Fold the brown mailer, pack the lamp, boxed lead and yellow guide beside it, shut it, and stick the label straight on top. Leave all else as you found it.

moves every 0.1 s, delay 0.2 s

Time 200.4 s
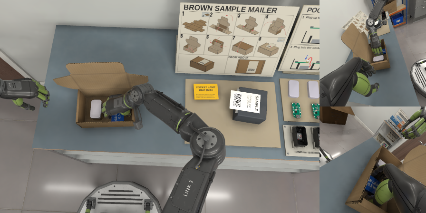C572 R460748322496600500400496496060t515509624i521584626m504584626r488585622l473587609e536672277 L398711321506598484407500464028t515475624i521432625m504432625r488431622l473429609e331679262

Rt500506500i500496500m500495500r500495500l500494500
hold
Ri500496500m500495500r500495500l500495500
Rt500504500i500495500m500494500r500495500l500495500
Rt500504500i500495500m500494500r500495500l500495500
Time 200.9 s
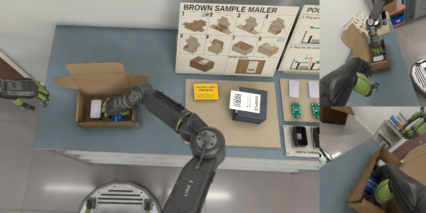C572 R460748322496600500400496496053t515513624i521581626m504581626r488581622l473582609e536672277 L398710321507598484407500464028t515475624i521432625m504432625r488431622l473429609e331679262

Rt500499500i500495499m500499499r500495500l500495500
Rt500501500i500499499m500499499r500494500l500496500
Rt500508499i500497499m500498499r500499500
Rt501515498i500495499m500496499r500499500
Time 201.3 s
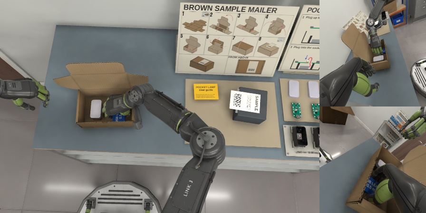C572 R460748322496600500400496496047t515514624i521577626m504577626r488576622l473576609e536672277 L398710321507598484407500464028t515475624i521432625m504432625r488431622l473429609e331679262

Rt501516498i500493499m500496499r500497499
Ri500492499m500495499
Rt500514498i500491499l500499500
hold
